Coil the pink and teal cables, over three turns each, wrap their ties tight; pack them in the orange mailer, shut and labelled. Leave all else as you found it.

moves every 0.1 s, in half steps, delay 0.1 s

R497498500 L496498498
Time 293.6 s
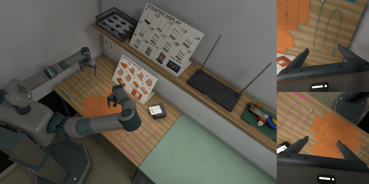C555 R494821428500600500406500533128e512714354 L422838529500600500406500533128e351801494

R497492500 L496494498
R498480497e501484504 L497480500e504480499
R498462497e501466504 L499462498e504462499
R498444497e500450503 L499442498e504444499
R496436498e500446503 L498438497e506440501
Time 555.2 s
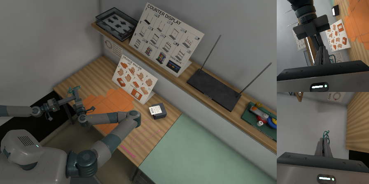C555 R413788448462500593500600500005e523780387 L415791433587498549496599510002e275778383

L495450506395510453500e489442509
L490456520396512452500e488460501
L488462527397512449500e487490493
L485470532401510448500e493522488
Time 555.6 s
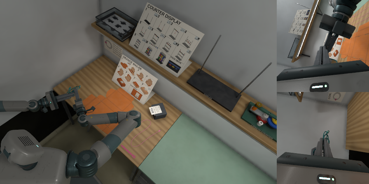C555 R413788448462500593500600500005e523780387 L415783435590503543521584449002e273769384

L483478534409508452500
L487488525437504465500
hold
hold
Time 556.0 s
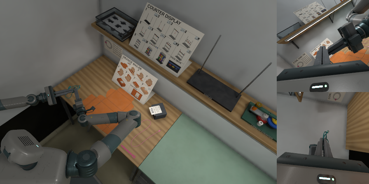C555 R413788448462500593500600500005e523780387 L412780441593500538534543416002e272773382

hold
L502496496500500500500
hold
hold
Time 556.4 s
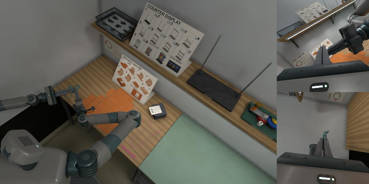C555 R413788448462500593500600500005e523780387 L412779441592499538535541416002e272775381

hold
hold
hold
hold
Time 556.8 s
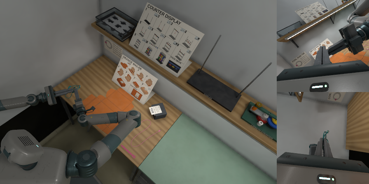C555 R413788448462500593500600500005e523780387 L412779441593499538535541416002e272775381

hold
L498500504488500494500
L496500511474500490500
L494502515465500484500
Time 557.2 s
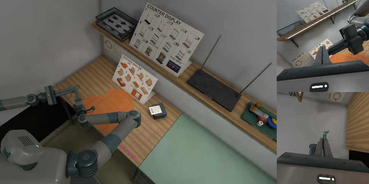C555 R413788448462500593500600500005e523780387 L412779441592499538536537414002e272775381

L492502516462500484500
L492506519462500484500
L492512519462500484509
L492516516469498486500
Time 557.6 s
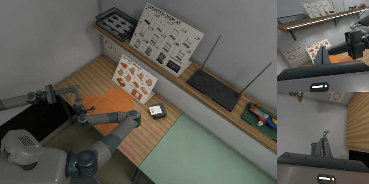C555 R413788448462500593500600500005e523780387 L411781445593500538537513408002e272777381

L495516509480498490500
L498512504490498497509
L498510501496500501500
L500508500
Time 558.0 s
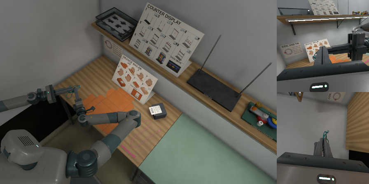C555 R413788448462500593500600500005e523780387 L410783447592500538538500408002e273781380

L500508500
L500504497500500503509
hold
hold
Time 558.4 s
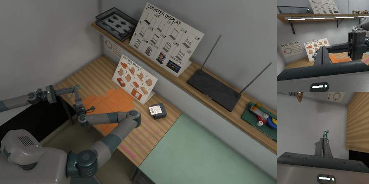C555 R413788448462500593500600500005e523780387 L410785447593501538538500407002e273780380

L500500497500498500500
hold
L500500500
hold
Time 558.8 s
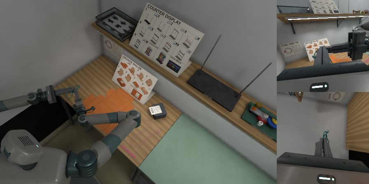C555 R413788448462500593500600500005e523780387 L410785447592501539539500408002e273780380

L500500500503500500500
L500502497510500500500
L502504496517500499500
L501506494520500500500
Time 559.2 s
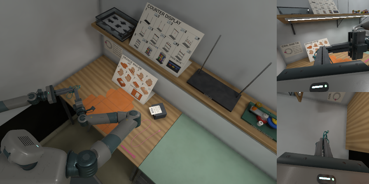C555 R413789448462500593500600499005e523780387 L410785447592500538538502408002e273781380

L501508494518500501500
L502506496514500502500
hold
hold
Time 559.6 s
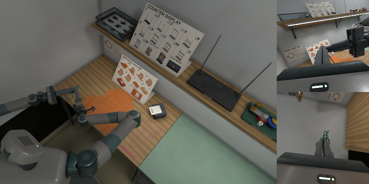C555 R413789448462501593500600499005e523780387 L410785446592495538538512408002e274789377

hold
hold
hold
L500502497492500503500
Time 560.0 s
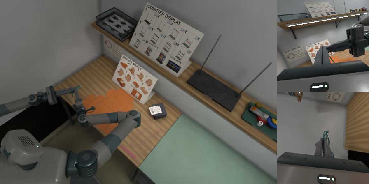C555 R413789448462501593500600499005e523780387 L410785446592495538538512408002e275790377

L500500500485500504510
L498500504482500504509
L498500504486500501500
L496500508489500499500
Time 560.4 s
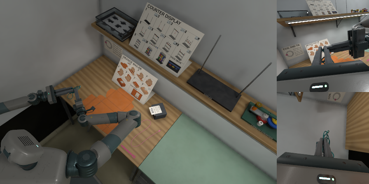C555 R413789448462501593500600499005e523780387 L410785447592499538538506408011e274785379

L495500509489500499500
L494496512485500504500
L495492514483500511503
L494482515485500519500
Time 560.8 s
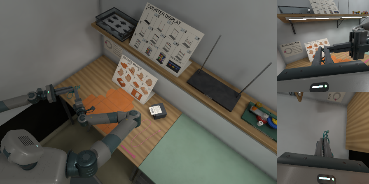C555 R413788448462500593500600500005e523780387 L409785449593501538538498407011e273782380

L494476512486500524500
L491466512492500529506
L487462510497500532500
R499498498500496500500 L485460509514510537510e514360515
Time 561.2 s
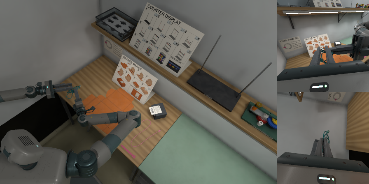C555 R413788448462500593500600500005e523780387 L408781452591516537538497408020e272758386

R497498500500486500500 L485466504539530540500e508460507
R496498501500474500500 L483478501563550545500
R492498503500466500500 L473486501584566549500e508578507
R491500502500460500500 L465496497591574548540
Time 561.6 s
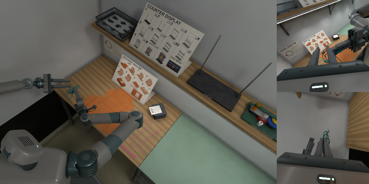C555 R413788448454500589500600500005e526778385 L406775452592530526518527405030e273745387

R492498499500458500500 L462496487592578547500
R493496498501456502500 L458502482591580546500
R495496496501456502500 L456510479588578545500e534486527
R492498496500456500500e523502474 L457518480584578546500e534472527
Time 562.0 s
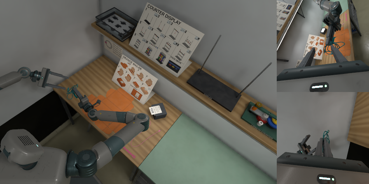C555 R411788449434499575499600500005e536773379 L399776451588547505466570437070e276753390

R492498496500458500500e521518471 L458524482580578547500e537460527
R492496496500458500500 L462528484574578549500
R494498495500460500500 L469526489564572546500
R495502496502464499500 L480526490556568545500
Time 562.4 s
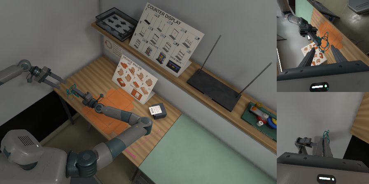C555 R409788449417499556499600500005e540774373 L392780449572569495430572498070e282748393

R499502496502472499500 L491526495543554535500
R502500496500482500500 L506530495526532523500
R501498494501492502500 L512530496
R496496495 L511520494
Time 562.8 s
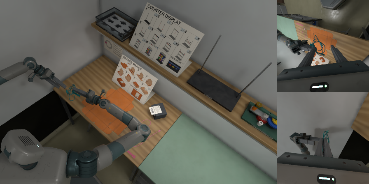C555 R410788449409500542500600500005e538790367 L391785448555583494423554535070e288743397

L505508496500500500500
hold
hold
hold
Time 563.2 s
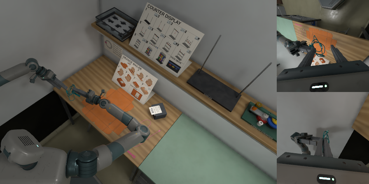C555 R410788449409500542500600500005e537792367 L392787448555583494423553535070e290743398

L495492496
R498498497500502500500 L490484497502502499497
R498498497500510500500 L484470492512512493500
R496496498500518500500 L483460488523526484497
R499494498500526500500e510442523 L483454478533536477500e458516475
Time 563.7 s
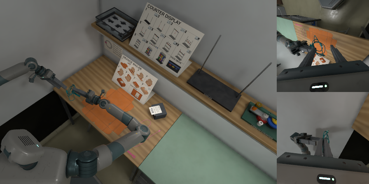C555 R410788449410500543499600500005e538791367 L391785448556583494424553538067e289743398

R500494497500534500500e510386545 L485454468538540473497
R506500498499540498500 L490458457543542471500
R512500499499546498500e486400554 L495466448545540470497
R514502499499546498500e476440547 L502480440547536469500
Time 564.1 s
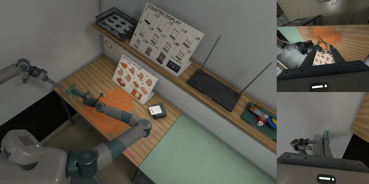C555 R409788449418499557499600500005e540776373 L389778443566575498444552564061e280746392

R512502499499544498500e466480541 L509494437545530470497
R509500498500544497500e456506542 L515510438546524472500
R508498497502544499500e448520543 L522526440546516474497
R509500495500542500500e442528543 L527540443546510474500
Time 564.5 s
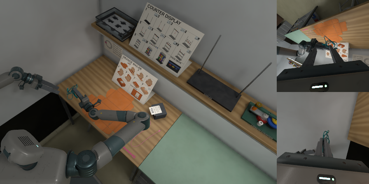C555 R411788449436500577500600500005e535769380 L389776434579562503466539586055e270756384

R509500495500542500500 L530552451547504479497
R511498494500542500500 L532560460546500482500
R511498494500544500500 L533566471546494487497
R509498493500540500500 L536568485543490487500
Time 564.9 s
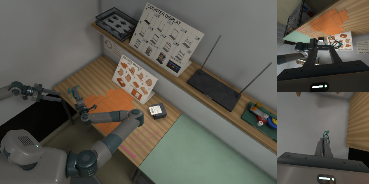C555 R412788448457500590500600500005e525774387 L394785425586548515474517595049e263767375

L543566500533488477497
L543556510522488470500
R503498498501504502500 L532536508512492476497
hold
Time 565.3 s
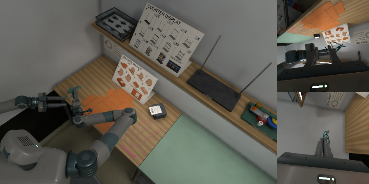C555 R413788448473501596500600499005e515780392 L401796425590533530469501595043e263782370

L504502499503498498497
hold
L500498497500500500497
hold
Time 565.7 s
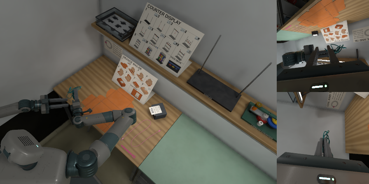C555 R414788448474500596500600500005e515780392 L403798425591527532467500594037e264787368

L502498499500500500497
hold
L500498497500500500497
R503498498
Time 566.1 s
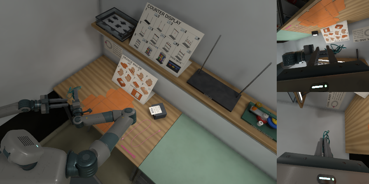C555 R414788448474500596500600500005e515780392 L402798425591527532467500594031e264787368

hold
hold
hold
L527504512506496485500
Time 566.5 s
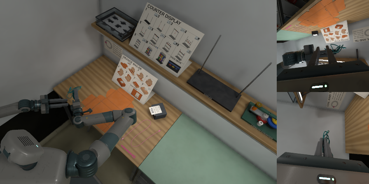C555 R414788448474500596500600500005e515780392 L402798425591527532467500594028e264787368

L551506523512492473500
L567508527515494463500
L561498526514496466500
L540486519512498473500
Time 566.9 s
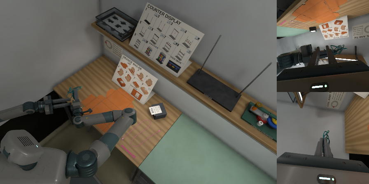C555 R414788448474500596500600500005e515780392 L409799428593514535464500593028e271798368

L521476511506498482500
L505470506504500489500
L500470503502504496500
L497472502500508503500
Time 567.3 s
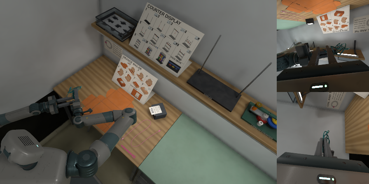C555 R414788448474500596500600500005e515780392 L414797431593500536464500593028e276803369

L495474506496510508500
L493478508494510515500
L496480508493510521500
L496484505494508525500
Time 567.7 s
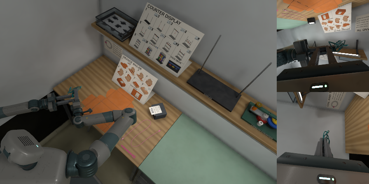C555 R414788448474500596500600500005e515780392 L413792433595503531469501595028e272786377

L498486504492506526500
L498488501492504529500
L500488500492504529500
L500490500491502530500
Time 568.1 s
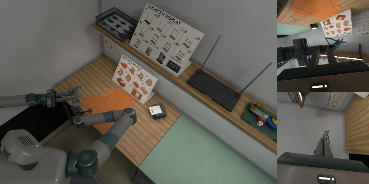C555 R414788448474500596500600500005e515780392 L413790435594518527472500596028e272762385

L502490499492502529500e541344529
L502492496492500529500e550342525
L501492494492500529500e566326520
L498494494492500526500e571334510
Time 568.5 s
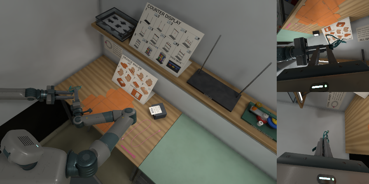C555 R414788448474500596499600500005e515780392 L412789435590535525474500596028e277737389

L498494497496500518500
hold
R500498497
hold
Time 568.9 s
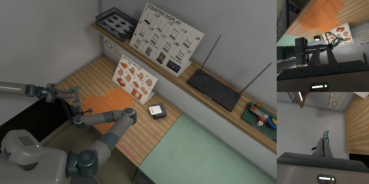C555 R414788448474500596499600500005e515780392 L412788435586546523474500596028e285717390

hold
hold
hold
L505500494
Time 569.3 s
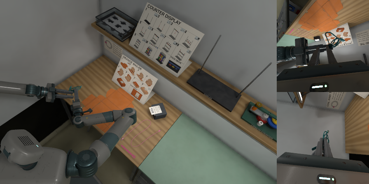C555 R414788448474500596500600500005e515780392 L412788435585546523474500596028e285716390

hold
hold
hold
hold
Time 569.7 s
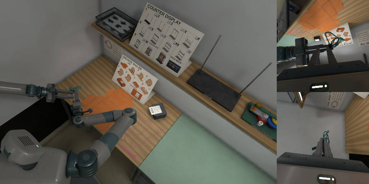C555 R414788448474500596500600500005e515780392 L412788435585547523474500596028e284718390

hold
hold
hold
hold
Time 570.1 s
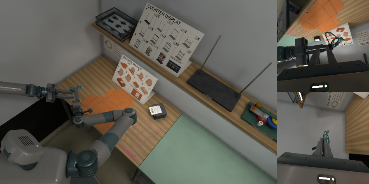C555 R414788448474500596500600500005e515780392 L412788435585547523474500596028e284718390

hold
hold
L502500496500498503500
R499498498500498500500 L501500494494496518500e518480504
R499498498500496500500 L501500492489496534500
